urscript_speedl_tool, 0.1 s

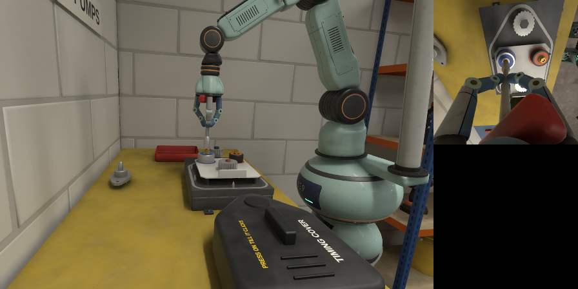R -25 96 791, 0 100 0, 91 1 -42, 6, tips 0 -11 146, 9 5 146, -10 6 146. Base. Camera 1161, 1 21 98, 100 -5 0

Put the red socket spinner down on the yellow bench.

speedl(in_tool([-0.056, -0.027, -0.162, -0.01, 0.01, 0.36]), a=5)
rq_move(247)
set_thumb([0.000, 0.000, 0.000])
set_index([0.000, 0.000, 0.000])
set_middle([0.000, 0.000, 0.000])
set_base([0.000, 0.000, 0.00])
